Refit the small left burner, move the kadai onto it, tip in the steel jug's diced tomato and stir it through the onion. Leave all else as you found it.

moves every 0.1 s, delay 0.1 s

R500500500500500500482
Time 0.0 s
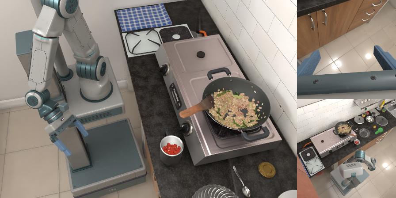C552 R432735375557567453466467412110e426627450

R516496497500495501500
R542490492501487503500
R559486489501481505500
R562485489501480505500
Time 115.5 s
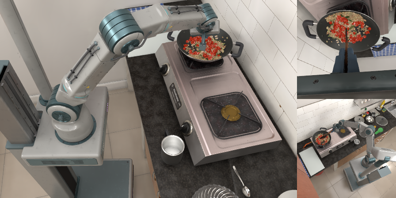C552 R558686482522580555403513520004e477615396

R502494485504524509500
R504501487504524510500
R504499488505524510500
R504496489505524509500
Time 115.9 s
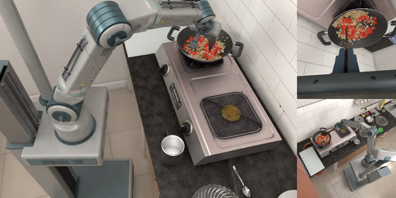C552 R559683476530581551416497554004e471611398

R507495489505522509500
R515504482507514509500
R521514474508505508500
R516517480506500505500
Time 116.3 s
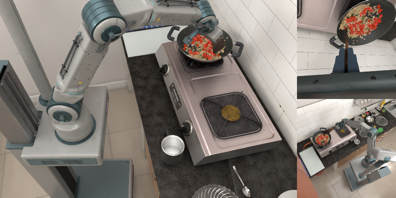C552 R563684469532581550434481573004e474612396

R504514496
R490516512
R483520520
R478519525
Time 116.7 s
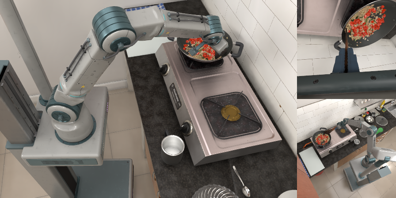C552 R563692470529579553435476572004e476614396

R474514530
R471508532
R471501533500499501500
R472488531497499499500
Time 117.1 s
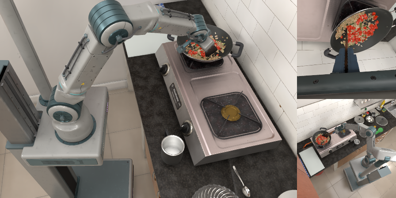C552 R551696482531579552435477573004e472611403

R474476531494499497500
R476470535493503496500
R478470539493508495500e474494528
R479477542493511495500
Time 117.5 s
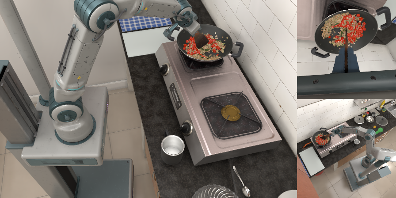C552 R541686495536582544437487576004e460608414

R478488545492513495500
R478497549492514495500
R478499552492513494500
R479499553492513494500
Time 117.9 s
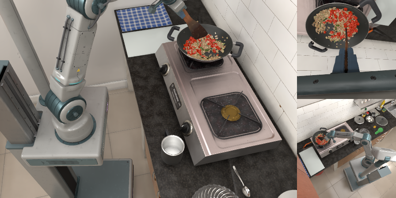C552 R530682518550583524454502589004e454612433

R480498553492513494500
R482503550491510494500
R485512544491505495500
R490516529493501497500
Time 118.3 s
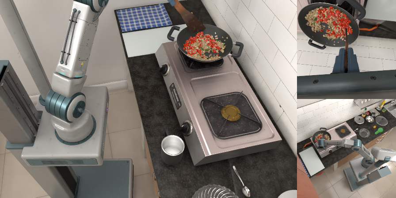C552 R523683537558581507467516593004e453627456

R496514511
R502513493
R506518480500500500500
R510520472
